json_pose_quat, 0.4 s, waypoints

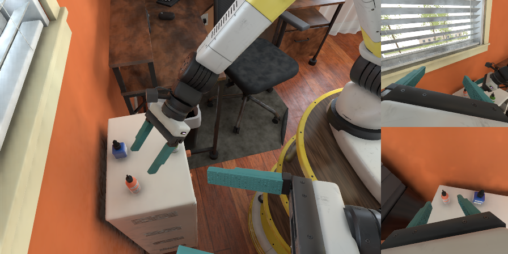R 722 -118 957, 63 33 -70, 46 -89 0, 76. L 617 115 1211, 89 -42 -17, -45 -81 -38, 110. Camera 642 191 1488, -9 -58 -81, -98 19 -3
{"right": {"position": [0.722, -0.118, 0.957], "rotation": [0.095, -0.895, -0.218, -0.377], "gripper": 0.076}, "left": {"position": [0.617, 0.115, 1.211], "rotation": [0.015, 0.699, -0.310, 0.644], "gripper": 0.110}}

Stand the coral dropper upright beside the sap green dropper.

{"right": {"position": [0.785, -0.084, 0.872], "rotation": [0.091, -0.895, -0.220, -0.378]}, "left": {"position": [0.618, 0.115, 1.211]}}
